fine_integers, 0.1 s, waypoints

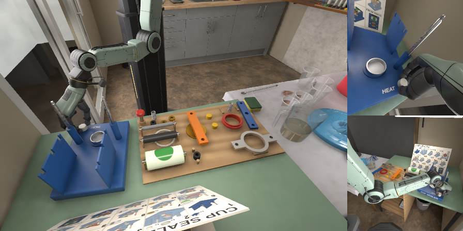R 251 -542 839, 0 0 -100, 29 -96 0, 20, tips 20 35 149, 31 75 150, 8 74 150, -14 52 67. Camera 850 -519 1328, -57 44 -69, 62 79 -1
25144,-54230,83940,31055,4587,52,2029,2046,3518,14867,3106,7528,15010,812,7387,14986,-1350,5196,6709

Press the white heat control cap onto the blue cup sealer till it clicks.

24905,-54412,83826,31099,4593,127,606,2163,5269,14339,2940,6507,14710,788,6618,14656,-1347,5110,6705
